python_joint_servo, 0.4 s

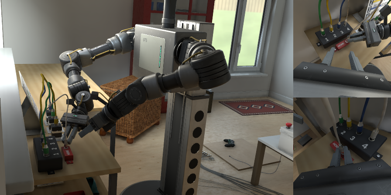R joints 72 9 -107 92 -7 -40 91, 580 125 53, 58 62 -53, 73 -68 0, 12. L joints 99 59 -122 117 -19 -6 86, 543 238 130, 44 -59 -68, -80 -60 0, 46. Torso joints 659. Base. Camera 950 1274 601, -51 -81 -29, -85 52 7
right.servo_j([1.254, 0.159, -1.869, 1.605, -0.117, -0.691, 1.595])
right.gripper.move(0.012)
left.servo_j([1.726, 1.035, -2.127, 2.038, -0.331, -0.096, 1.506])
left.gripper.move(0.046)
torso.move(0.659)
base.move(0.000, 0.000, 0.000)

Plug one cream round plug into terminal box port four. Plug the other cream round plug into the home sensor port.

right.servo_j([1.231, 0.145, -1.873, 1.563, -0.122, -0.672, 1.589])
right.gripper.move(0.000)
left.servo_j([1.724, 1.033, -2.127, 2.031, -0.330, -0.091, 1.505])
